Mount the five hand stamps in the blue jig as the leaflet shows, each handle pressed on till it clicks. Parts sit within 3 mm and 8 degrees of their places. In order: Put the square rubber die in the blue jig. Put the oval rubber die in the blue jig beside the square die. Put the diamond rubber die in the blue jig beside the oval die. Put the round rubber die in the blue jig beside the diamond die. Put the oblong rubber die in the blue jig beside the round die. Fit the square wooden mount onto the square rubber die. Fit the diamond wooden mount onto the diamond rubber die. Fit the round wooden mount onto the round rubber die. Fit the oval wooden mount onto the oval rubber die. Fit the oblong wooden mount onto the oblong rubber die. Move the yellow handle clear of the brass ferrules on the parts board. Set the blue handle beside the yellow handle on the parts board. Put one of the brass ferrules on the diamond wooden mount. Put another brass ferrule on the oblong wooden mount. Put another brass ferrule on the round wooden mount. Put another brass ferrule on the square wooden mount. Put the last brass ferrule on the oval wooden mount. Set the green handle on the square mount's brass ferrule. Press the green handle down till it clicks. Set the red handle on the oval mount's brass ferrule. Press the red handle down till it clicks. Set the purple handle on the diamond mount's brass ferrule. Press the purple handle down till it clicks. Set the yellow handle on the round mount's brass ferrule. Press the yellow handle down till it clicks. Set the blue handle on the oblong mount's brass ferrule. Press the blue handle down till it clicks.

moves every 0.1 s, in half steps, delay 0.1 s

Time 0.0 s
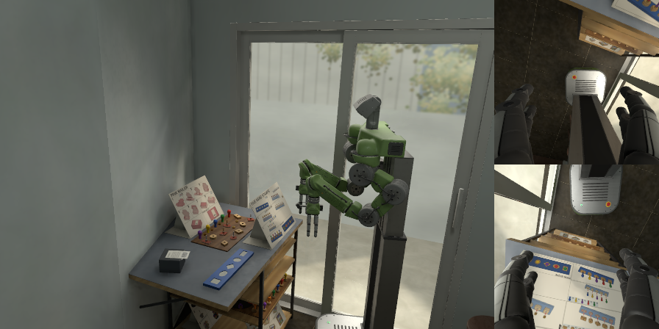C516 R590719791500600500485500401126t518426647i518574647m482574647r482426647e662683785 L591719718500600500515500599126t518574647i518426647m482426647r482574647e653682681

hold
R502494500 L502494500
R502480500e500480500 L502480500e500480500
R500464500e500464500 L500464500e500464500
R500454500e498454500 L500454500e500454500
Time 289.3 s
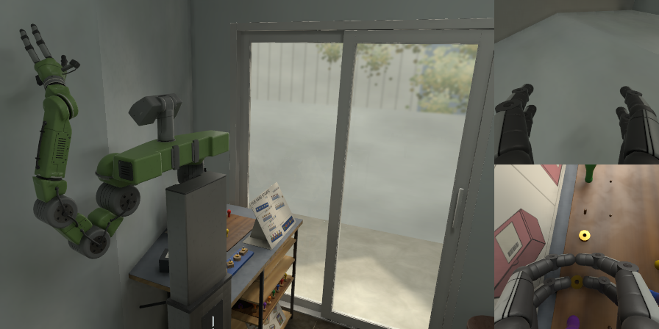C516 R442766796518583553595499469000t518492631i518506631m482516630r482484630e438679695 L341495571459432561517560578126t518574647i518426647m482426647r482574647e359613522

Rt500500498i500497498m500498499r500502499
Rt500500498i500496497m500497499r500503499
Rt500501498i500495497m500496498r500504498
Rm500496499r500504499
Rt500502499
hold
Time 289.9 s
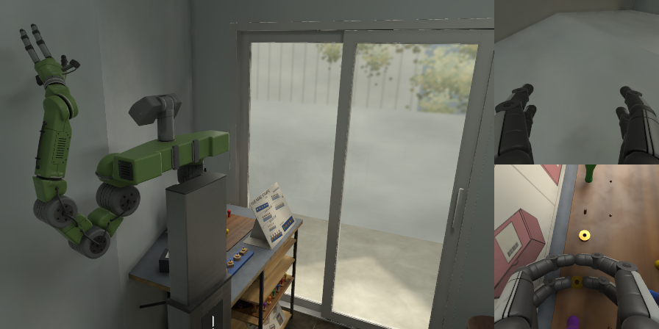C516 R442766797518583553595499469000t518492630i518504630m482515630r482485630e438679695 L341495571459432561517560578126t518574647i518426647m482426647r482574647e359613522

R501496497r500503499
R499472498
R495442496501498502500
R483412489501492502500
R471396478500486500500
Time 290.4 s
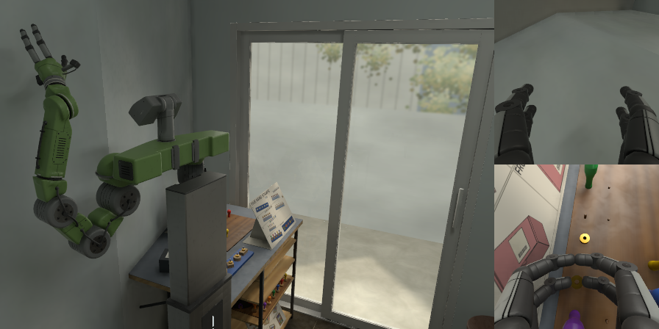C516 R441760796517583553595500469000t518492630i518504630m482515631r482485630e438677692 L341495572459432561517560578126t518574647i518426647m482426647r482574647e359613522

R465384475500482500500
R464384474500482500500t500501499
R462384475499482498500i500497499
R463386476497482499500e499482469 Le500498500
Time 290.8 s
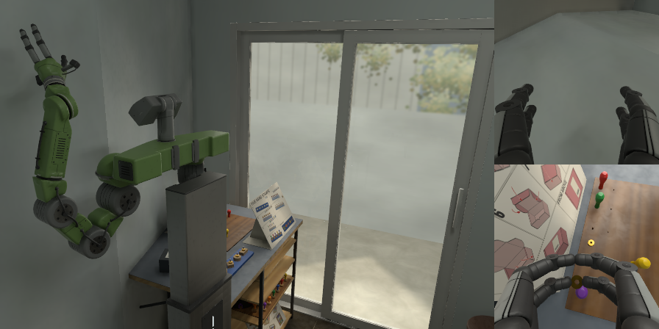C516 R434737791511582556598500480000t518492630i518504630m482515631r482485630e439672682 L341495571459432561517560578126t518574647i518426647m482426647r482574647e359613522

R464388478498482501500
R466394477498482501500
R471410481498486501500
R481434486498490501500
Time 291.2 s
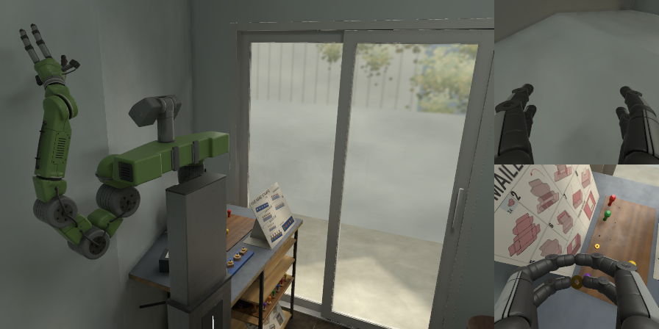C516 R426714786504583556600500493000t518491630i518504631m482515631r482485630e438667675 L341495571459432561517560578126t518574647i518426647m482426647r482574647e359613522

R490464492500494500500
Ri500498498
hold
hold
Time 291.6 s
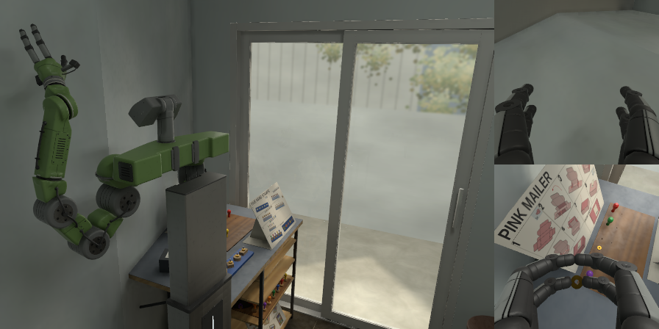C516 R423705784501583557600500498000t518491630i518504630m482515631r482485630e438665674 L341495571459432561517560578126t518574647i518426647m482426647r482574647e359613522

hold
hold
B498500500
B488501501
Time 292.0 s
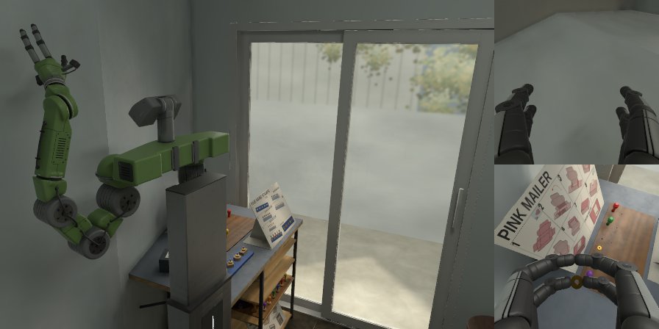C516 R423705784501583556600500498000t518491630i518504630m482515631r482485630e438665675 L341495571459432561517560578126t518574647i518426647m482426647r482574647e359613522

B473501501
B459501502
B451501502
B451502503
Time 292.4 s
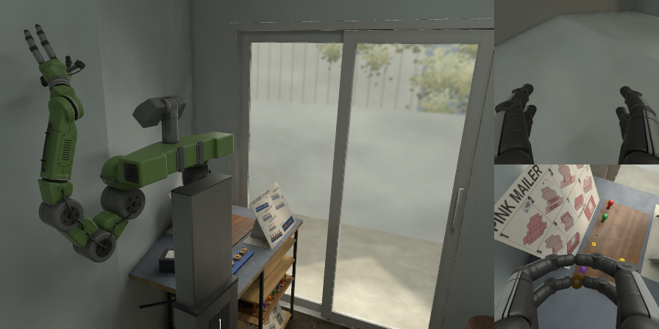C516 R431706778501583556600499499000t518491630i518504630m482515631r482485630e446664669 L350495565459432561517560578126t518574647i518426647m482426647r482574647e369613515

B458501502
B470501502
B486500501
B498496501
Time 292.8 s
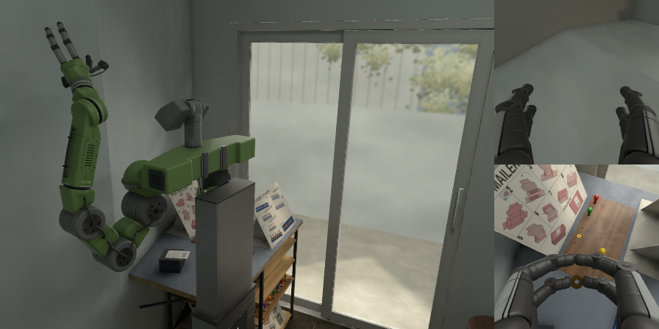C516 R448704767500582557600501499000t518492630i518504630m482515631r482485630e461665659 L370494552459431560516560579126t518574647i518426647m482426647r482574647e384613506

B502488501
R497504507497500499500 B500478503
B498469504
B497460505
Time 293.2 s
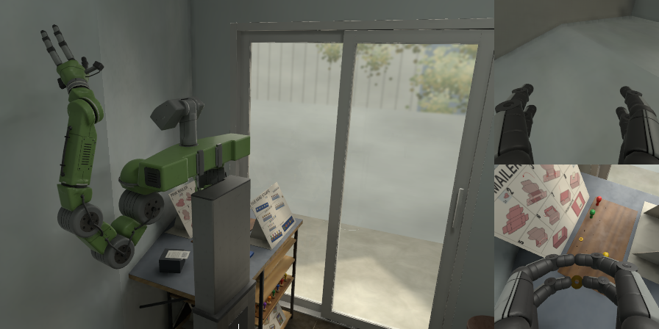C516 R444705774501583556600499500000t518492630i518504630m482515631r482485630e463664664 L365496559458432560517560578126t518574647i518426647m482426647r482574647e387613510

B497453506
R507502503 B496447507
B497443508
B497440508
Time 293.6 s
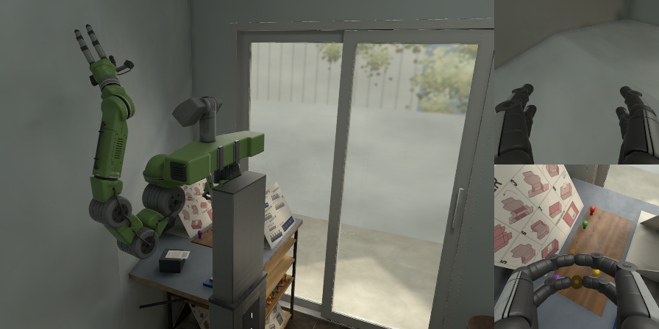C516 R456705790499583556600500502000t518492630i518504630m482515631r482485630e473664680 L383495574458432560514560579126t518574647i518426647m482426647r482574647e399613524

B498438508
B497437508
B497438508
B496441508
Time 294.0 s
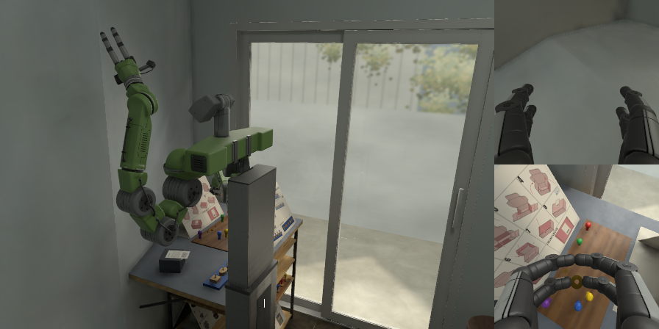C516 R464705813498583556600500504000t518492630i518504630m482515631r482485630e485664702 L395495596456432559513560579126t518574647i518426647m482426647r482574647e415613545

B497445508
B497451507
B498458505
B498467504
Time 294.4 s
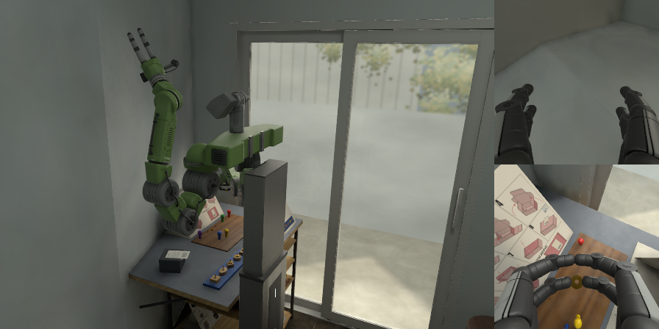C516 R473706833496583555600500507000t518492630i518504630m482515631r482485630e495664722 L410495614455432558511560579126t518574647i518426647m482426647r482574647e429613564

B499475503
B499484502
hold
hold
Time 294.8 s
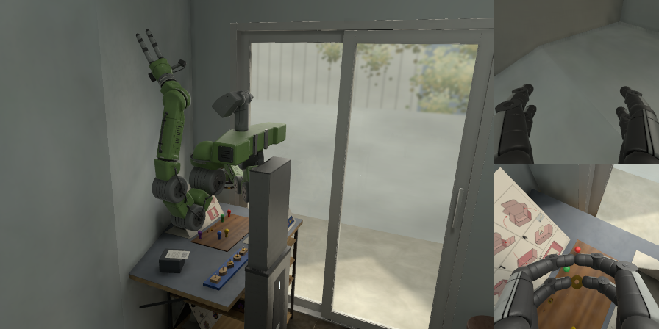C516 R476706841496583555600500507000t518492630i518504630m482515631r482485630e500664732 L413495622454432557510560579126t518574647i518426647m482426647r482574647e435613573

hold
hold
hold
hold
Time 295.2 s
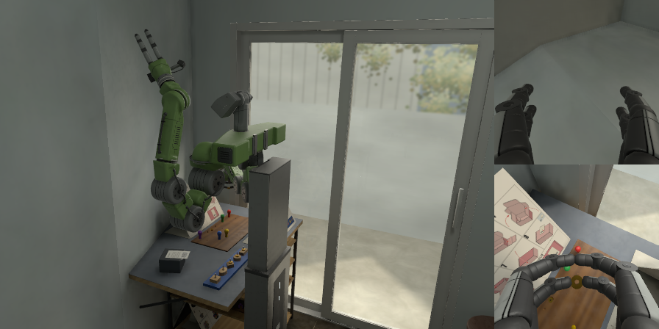C516 R475705839496583556600500507000t518492630i518504630m482515631r482485630e500664732 L413495619454432557510560580126t518574647i518426647m482426647r482574647e435613573

hold
hold
Ri500498499
hold
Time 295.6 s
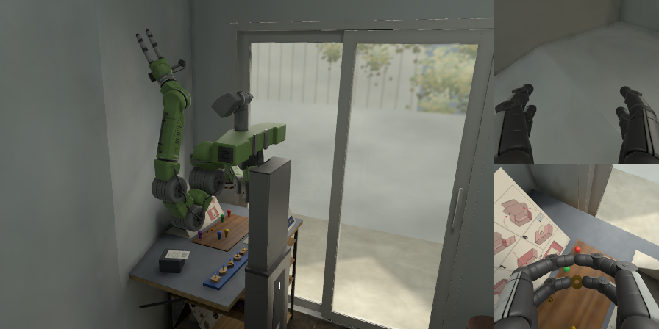C516 R476705840496583555600500507000t518492630i518504630m482515631r482485630e500664732 L413495621454432557510560579126t518574647i518426647m482426647r482574647e435613573

hold
hold
Rt500501500
Rt500501500
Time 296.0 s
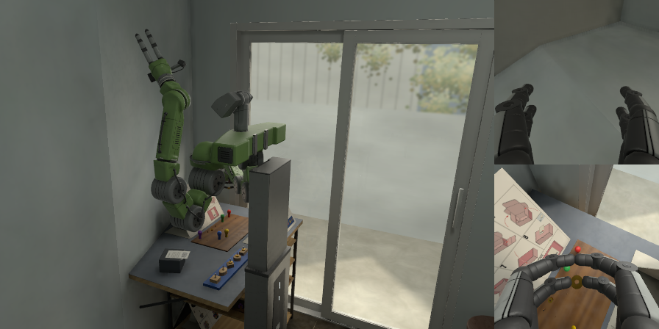C516 R475705840496583556600500507000t518492630i518504630m482515631r482485630e500664732 L413495620454432557510560579126t518574647i518426647m482426647r482574647e435613573

R489494492500492500500t500501499
R467484477498478501500
R441480457496462500500
R418480440495448498500
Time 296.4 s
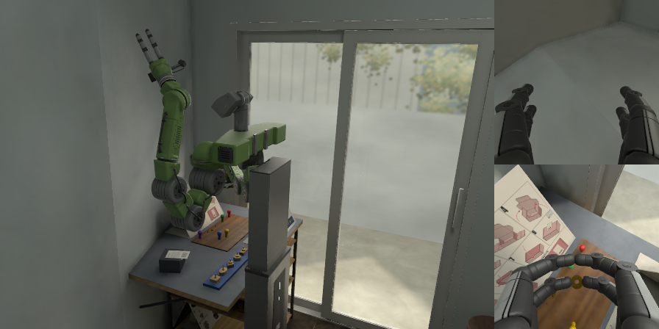C516 R470703837490583554598500518000t518491630i518504630m482515631r482485630e500665731 L413495621454432557510560579126t518574647i518426647m482426647r482574647e435613573

R405484428495438498500
R400486424495434498500
R400486424494434497500
R400488424494434497500
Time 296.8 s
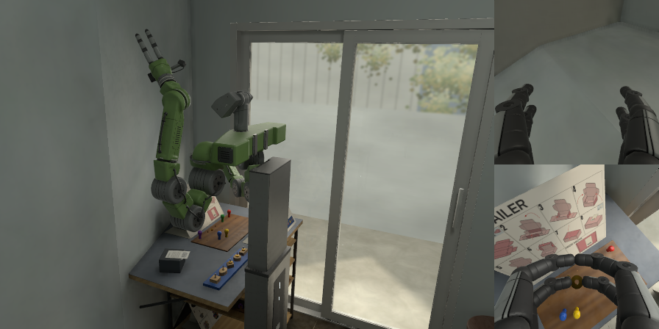C516 R449700821470586543581499558000t518491630i518504630m482515631r482485630e499666727 L413495620454432557510560580126t518574647i518426647m482426647r482574647e435613573

R402488423494434497500
R407490423494434497500
R414492419496434497500
R421494415496434497500
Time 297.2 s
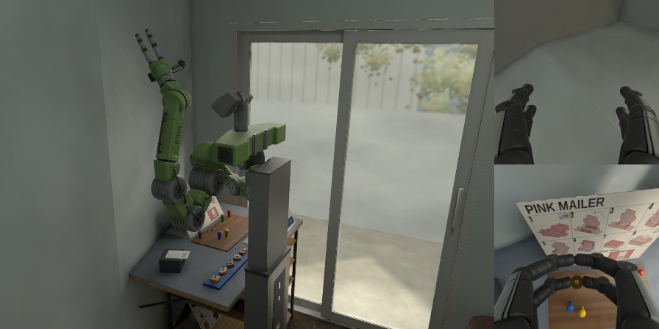C516 R429698804458588522546499589000t518491630i518504630m482515631r482485630e495665728 L413495620454432557510560579126t518574647i518426647m482426647r482574647e435613573

R428500412496434497500
R435504412498434496500
R446510411498436496500
R455516408499436498500
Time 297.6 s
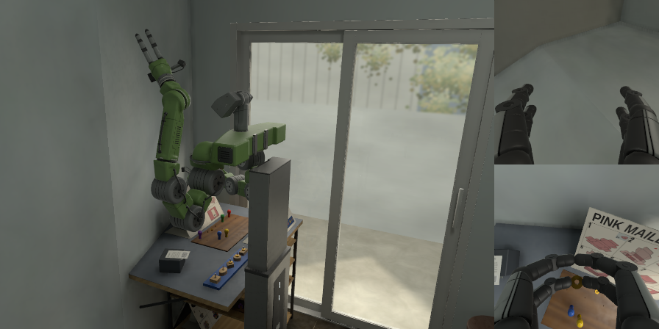C516 R413699785456590501500499600000t518491630i518504630m482515631r482485630e491664729 L413495620454432557510560579126t518574647i518426647m482426647r482574647e435613573

R468522406497434499500
R479528402497434499500
R492536400498434501500
R503544396498434501500
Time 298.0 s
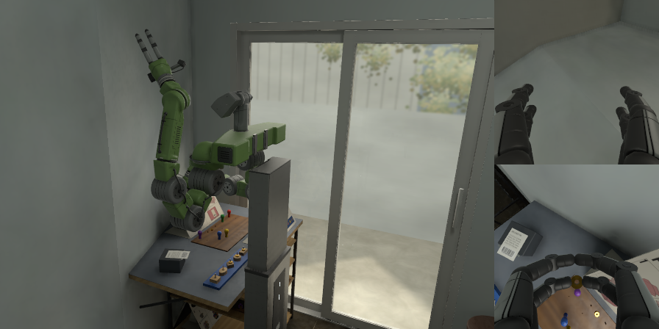C516 R407704764461590481454499589000t518491630i518504630m482515631r482485630e487664727 L413495620454432557510560579126t518574647i518426647m482426647r482574647e435613573

R516548394498436501500
R527552393497436499500
R540552392496436500500i500497499
R549552392496438502500
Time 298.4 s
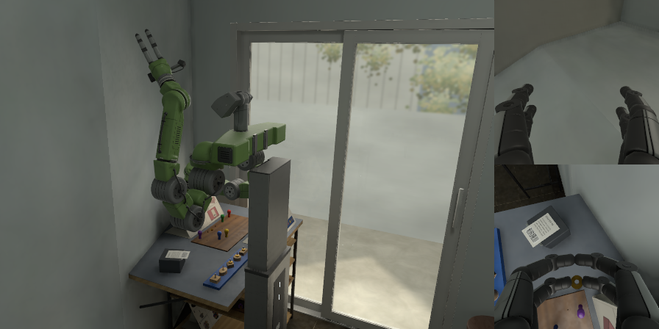C516 R411714741474590465419500558000t518491630i518504630m482515631r482485630e489667721 L413495620454432557510560579126t518574647i518426647m482426647r482574647e435613573

R556552393496440502500
R561550394496442500500
R567548396493446499500
R573548400493448499500
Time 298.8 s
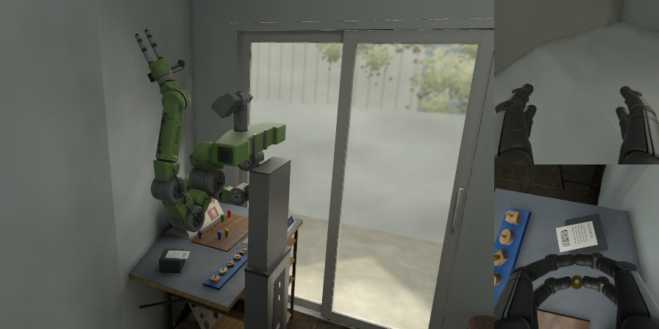C516 R423725718491589455402499519000t518491630i518504630m482515631r482485630e497671714 L413495620454432557510560580126t518574647i518426647m482426647r482574647e435613573

R578546404493450499500
R581546405495452498500
R583546405495454498500
R586544406494456497500
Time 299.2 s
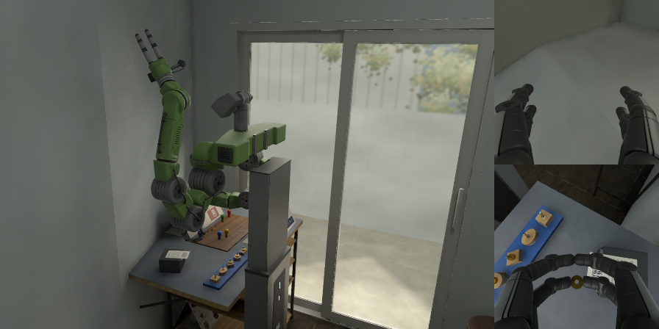C516 R439735698508587452401500483000t518491630i518504630m482515631r482485630e507674709 L413495620454432557510560580126t518574647i518426647m482426647r482574647e435613573

R584544407492456498500
R585544409492456498500
R585544409494456497500
R583544410494456497500
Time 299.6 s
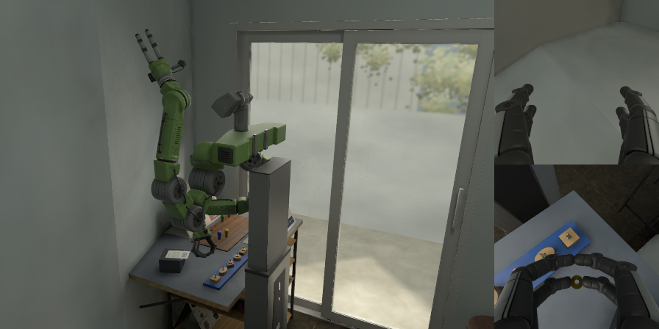C516 R457744678525585454412500453000t518491630i518504630m482515631r482485630e516676709 L413495620454432557510560580126t518574647i518426647m482426647r482574647e435613573

R574540422494462497500
R557530438495470496500
R536518461496480497500
R517508484
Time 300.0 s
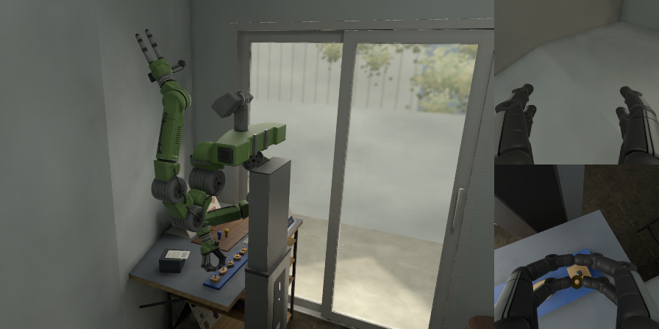C516 R471751662538584460427501431000t518491630i518504630m482515631r482485630e518679712 L413495620454432557510560579126t518574647i518426647m482426647r482574647e435613573

hold
hold
hold
hold
hold
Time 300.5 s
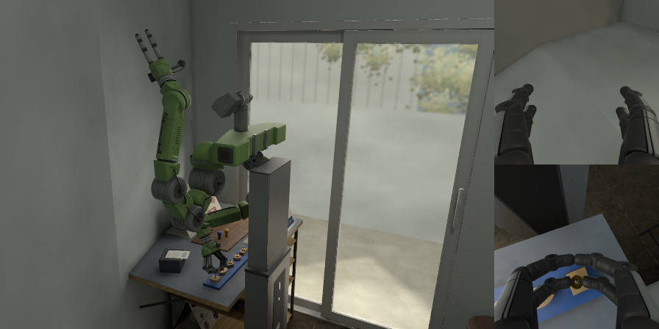C516 R472752662539583460428500430000t518491630i518504630m482515631r482485630e517679712 L413495620454432557510560579126t518574647i518426647m482426647r482574647e435613573

hold
Ri500498499
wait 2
R498502501e494492497
R494506501
R494512501
R498518501
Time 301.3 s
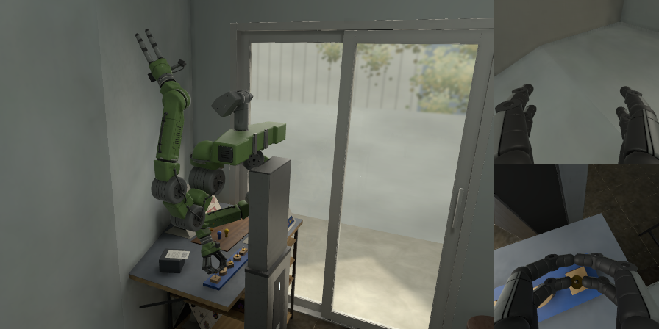C516 R471752661539583460428500430000t518491630i518504630m482515631r482485630e516678712 L413495620454432557510560580126t518574647i518426647m482426647r482574647e435613573

R501520502
R503520501
R503520501
R501518502
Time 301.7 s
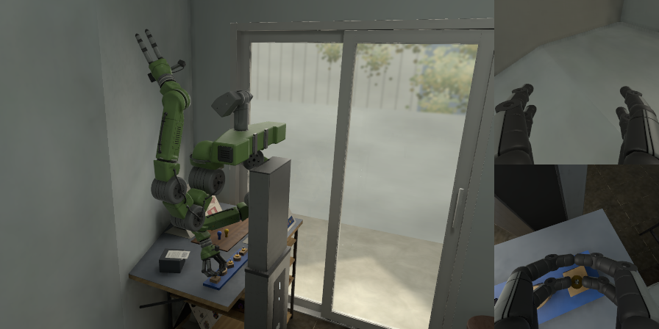C516 R471757661539583460428500430000t518491630i518504630m482515631r482485630e515680712 L413495620454432557510560579126t518574647i518426647m482426647r482574647e435613573

R501512502
hold
hold
Ri500499499
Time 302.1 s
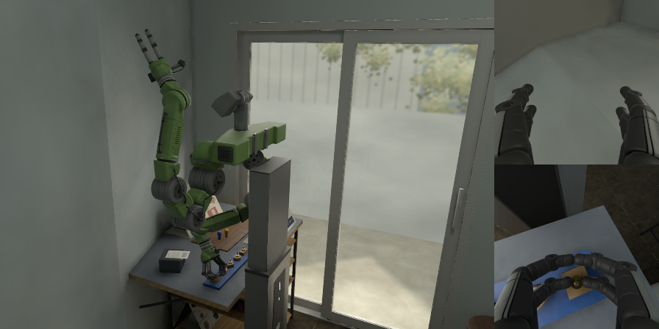C516 R471759661539583460428500430000t518491630i518504630m482515630r482485630e515681711 L413495620454432557510560579126t518574647i518426647m482426647r482574647e435613573

Rt500497500i500504499m500500499r500501499
Rt500490502i500513501m500504500r500496500
Rt500486501i500518501m500507500r500493500
Rt500489500i500515501m500507500r500493500
hold
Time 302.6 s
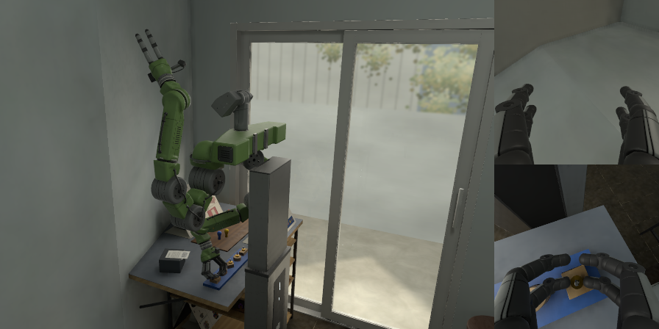C516 R471759661539583460428500430016t518482631i518514631m482518630r482482630e515681711 L413495620454432557510560579126t518574647i518426647m482426647r482574647e435613573

Rr500497501
hold
Rt500501500
hold
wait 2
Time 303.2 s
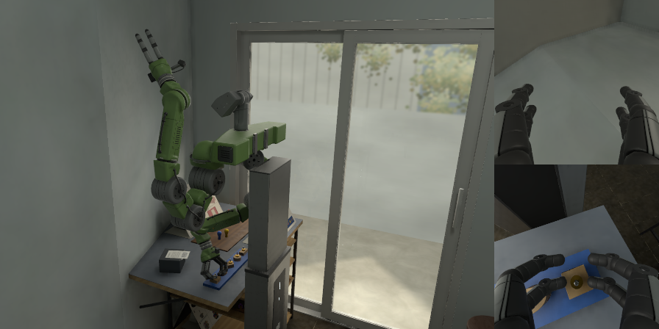C516 R471759661539583460428500430030t518477631i518523631m482523630r482477630e515681711 L413495620454432557510560580126t518574647i518426647m482426647r482574647e435613573

R502470504
R501442511500498500500
R497436545500488500500
R494448582500478500500r500501499
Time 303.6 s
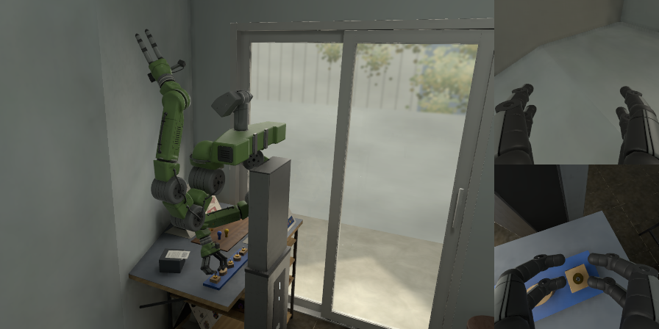C516 R471751663539583461429500429029t518478630i518523631m482523630r482477631e516678712 L413495620454432557510560580126t518574647i518426647m482426647r482574647e435613573

R491472609500470500500
R488494622499466498500i500499500r500501500
R487504627501466497500
R487504627502466499500
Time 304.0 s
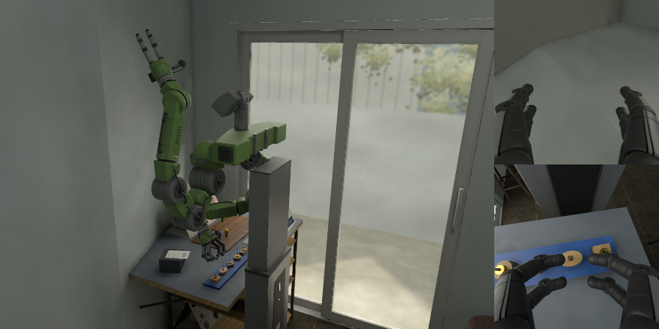C516 R469747686547583469446499416029t518478631i518523631m482523630r482478630e515675709 L413495620454432557510560579126t518574647i518426647m482426647r482574647e435613573

R488504626503464501500
R489504628504464500500
R488504629504464500500e457502509
R488502629503464501500e456498515
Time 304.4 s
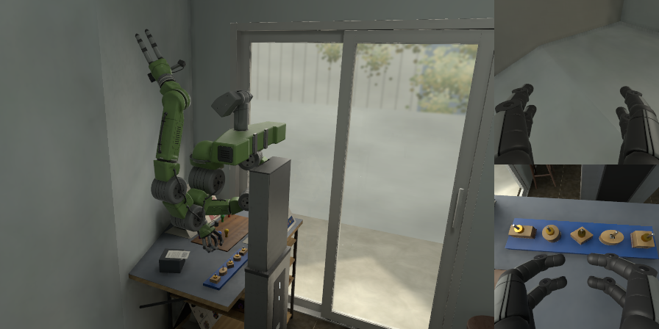C516 R466747713553583481467499405028t518478631i518522631m482523630r482478631e507676709 L413495620454432557510560579126t518574647i518426647m482426647r482574647e435613573

R488502629503464501500e456500519
R488504626503464501500
R487502627503464501500e460504526
R487502627504464500500
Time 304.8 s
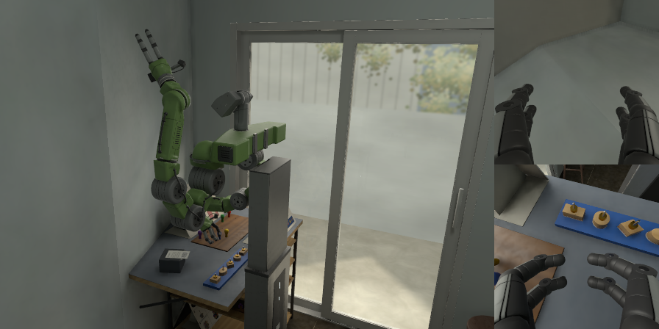C516 R464748740556583494492498400028t518478631i518522631m482523630r482478631e498677713 L413495620454432557510560579126t518574647i518426647m482426647r482574647e435613573

R487502627505464502500
R487504627504464503500
R487502627503464501500
R487502627503464501500
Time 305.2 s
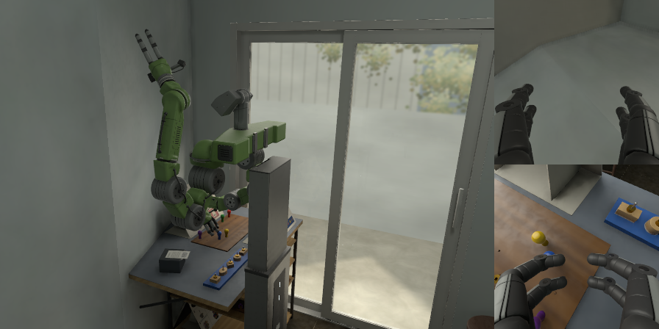C516 R460749767555583508516498401028t518478631i518522631m482523630r482478631e490681720 L413495620454432557510560579126t518574647i518426647m482426647r482574647e435613573

R485502628504464503500
R486506626504466503500
R486516621504468503500
R487526616504470503500
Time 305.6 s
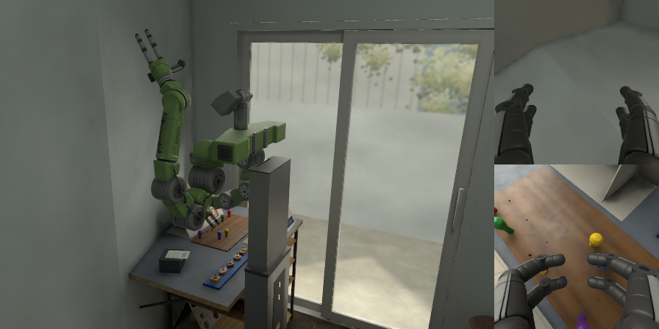C516 R457751794552583520539498408028t518478631i518522631m482523630r482478631e482684730 L413495620454432557510560579126t518574647i518426647m482426647r482574647e435613573

R490530592503476501500
R494530565503484501500
R496518534504490503500
R499506512
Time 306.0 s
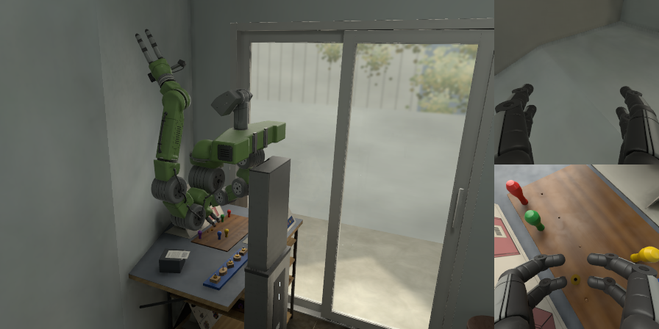C516 R455757811549583527551498414028t518478631i518522631m482523630r482478631e476683740 L413495621454432557510560579126t518574647i518426647m482426647r482574647e436613573

hold
hold
hold
hold
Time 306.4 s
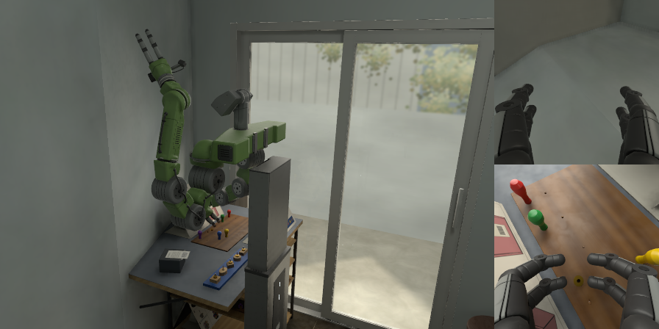C516 R455757812548583529552500415028t518478631i518522631m482523630r482478631e476684741 L413495620454432557510560579126t518574647i518426647m482426647r482574647e436613573

R499518498
R500534496
R502540495
R503536496
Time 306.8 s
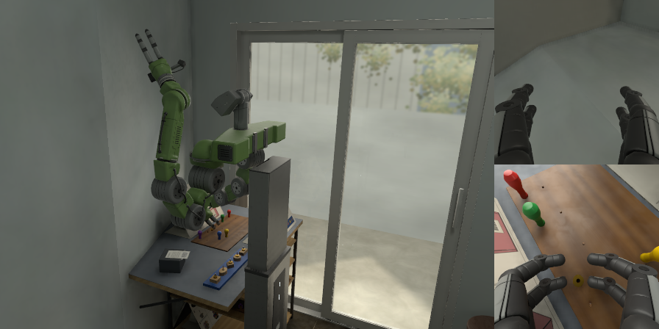C516 R454762811548583529552500415028t518478631i518522631m482523630r482478631e476684741 L413495620454432557510560579126t518574647i518426647m482426647r482574647e436613573

R504522498
hold
Rr500499500
Rm500499501
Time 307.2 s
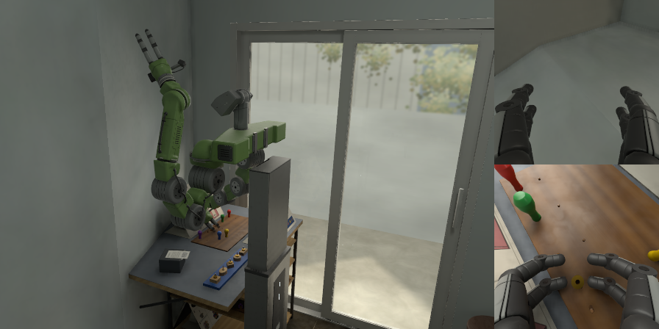C516 R454766811548583529552500415028t518478631i518522631m482523630r482478630e475684742 L413495620454432557510560579126t518574647i518426647m482426647r482574647e436613573

Rt500502500i500497500m500498501r500502500
Rt500505500i500495499m500496500r500505500
Ri500495500m500495500
Rt500504500i500495500r500505500
Ri500495500m500495500r500505500
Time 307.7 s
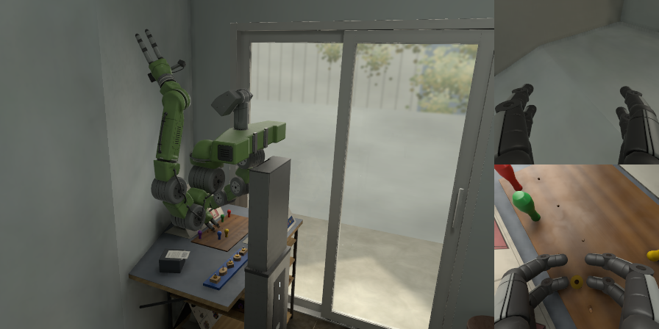C516 R454766811547583529553500415020t518482630i518518630m482521630r482481630e475684742 L413495620454432557510560579126t518574647i518426647m482426647r482574647e435613573

Rt500502500i500495500m500496500
Rt500503500i500495500m500496500r500505500
Rt500503500i500495500m500500501r500500501
Rt500504500i500495500r500499500
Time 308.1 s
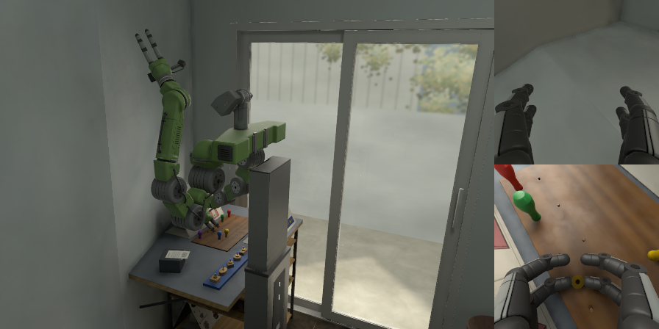C516 R454766811547583529553500415012t518485631i518513631m482517630r482485630e475684742 L413495620454432557510560579126t518574647i518426647m482426647r482574647e435613573

Rt500504500i500495500m500501500r500499500
Rt500504500i500495500
Rt500504500i500496500
Rt500504500
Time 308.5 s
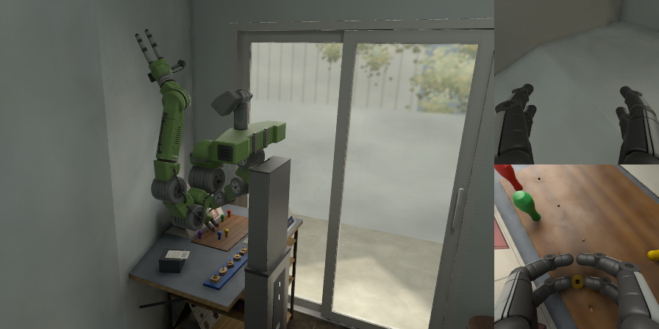C516 R454766811547583529553500415001t518489631i518507631m482517630r482485630e475684742 L413495620454432557510560579126t518574647i518426647m482426647r482574647e436613573

Rt500504500
Rt500504500
Rt500500499i500498499m500499500r500501500
Rt500500498i500495497m500497499r500503499
hold
Rt500502499m500497499r500504499
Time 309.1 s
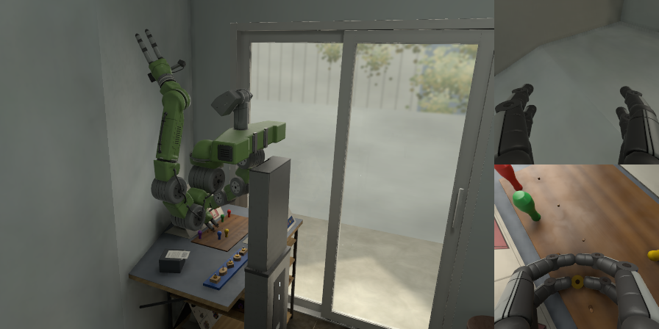C516 R454766811547583529553500415000t518492631i518505631m482517630r482485630e475684742 L413495620454432557510560579126t518574647i518426647m482426647r482574647e436613573

Rt500502499
hold
hold
hold
Rt500502499
hold
hold
hold
hold
Ri500497498
Rt500501499
hold
hold
hold
hold
hold
hold
hold
hold
Ri500498498
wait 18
Rt500501499
hold
hold
hold
hold
hold
hold
R502474490500504500500
